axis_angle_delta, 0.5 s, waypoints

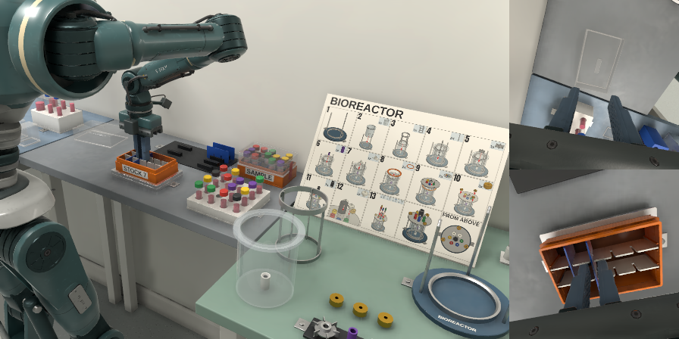R 350 -79 59, 0 0 -100, -1 -100 0, 12. L 467 216 202, 0 0 -100, -99 -16 0, 40. Base. Camera -475 -871 578, 79 42 -44, 49 -87 5

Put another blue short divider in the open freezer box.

right position: 5.1 -3.3 2.2; rotation: 0.01 0.00 -1.00 26.1; gripper: 2.2
left position: 0.0 0.0 0.0
base: 0.0 0.0 0.0
